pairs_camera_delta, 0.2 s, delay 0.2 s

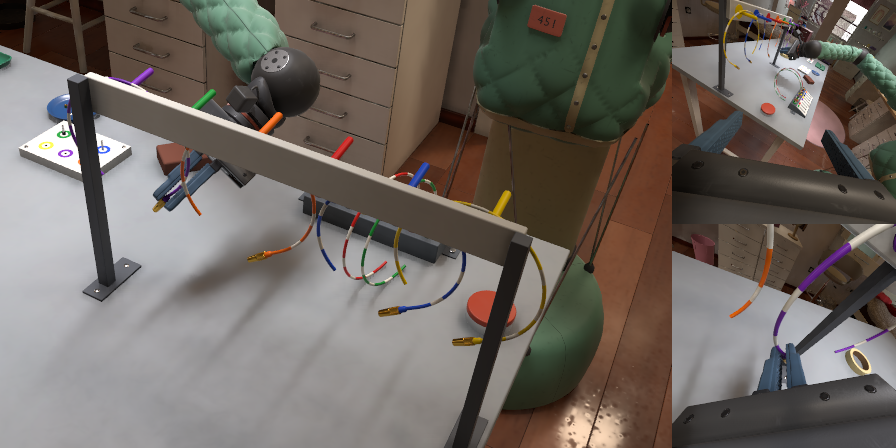R -205 -33 938, -68 71 -21, -69 -71 -15, 8. L 487 -23 849, -93 10 35, 17 -74 65, 110. Camera 1494, 8 -78 -62

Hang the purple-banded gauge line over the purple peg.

R: position x=-1 y=+1 z=+1 grip=+22 | L: position x=+0 y=+0 z=+0 rotation rx=+0.0 ry=+0.0 rz=+0.1
